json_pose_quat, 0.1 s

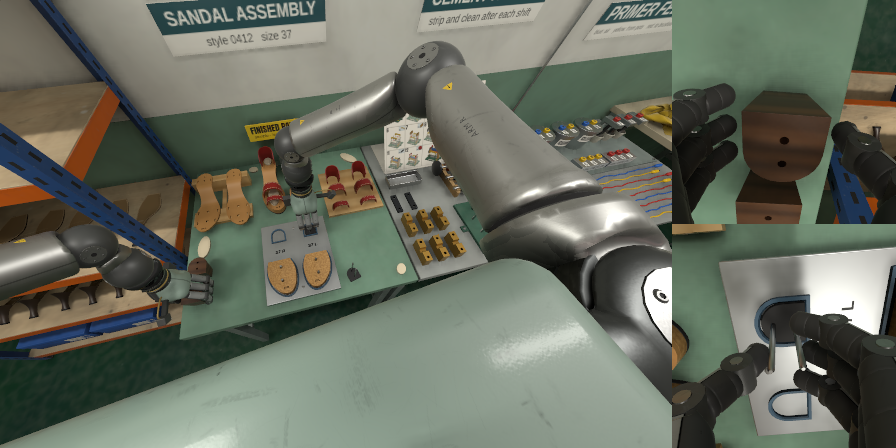R 537 -66 75, -3 0 -100, -100 9 3, 21, tips 0 -19 145, 23 13 145, 0 20 147, -23 13 145. L 408 313 52, 1 0 -100, 11 99 0, 67, tips 0 44 145, 23 -41 147, 0 -41 147, -23 -41 147. Base. Head -19 58. Camera 121 -21 709, 50 -17 -85, -33 -94 0
{"right": {"position": [0.537, -0.066, 0.075], "rotation": [0.010, 0.673, -0.740, -0.011], "gripper": 0.021, "thumb": [0.000, -0.019, 0.145], "index": [0.023, 0.013, 0.145], "middle": [0.000, 0.020, 0.147], "ring": [-0.023, 0.013, 0.145]}, "left": {"position": [0.408, 0.313, 0.052], "rotation": [0.004, 0.056, 0.998, 0.000], "gripper": 0.067, "thumb": [0.000, 0.044, 0.145], "index": [0.023, -0.041, 0.147], "middle": [0.000, -0.041, 0.147], "ring": [-0.023, -0.041, 0.147]}, "base": [0.000, 0.000, 0.000], "head": [-0.334, 1.013]}

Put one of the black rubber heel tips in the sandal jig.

{"right": {"position": [0.537, -0.066, 0.076], "gripper": 0.020, "thumb": [0.000, -0.020, 0.145], "index": [0.023, 0.012, 0.145], "middle": [0.000, 0.021, 0.147]}, "left": {"position": [0.408, 0.314, 0.051], "gripper": 0.054, "thumb": [0.000, 0.036, 0.145], "index": [0.023, -0.033, 0.147], "middle": [0.000, -0.033, 0.147], "ring": [-0.023, -0.033, 0.147]}}
